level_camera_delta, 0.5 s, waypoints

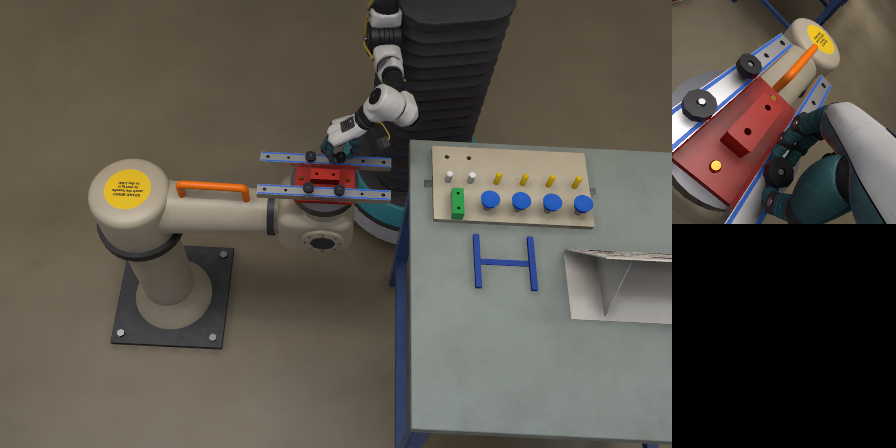R 52 1610 1069, 0 100 0, -99 0 -13, 28, tips 16 26 124, 24 69 125, 6 69 125, -10 42 58, -22 41 53. Base. Camera 2524, 2 88 47, 100 -2 0

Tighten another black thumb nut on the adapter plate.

R499500503500381500502t500499500i500501500m500502500r500500500l501500500 B500500500
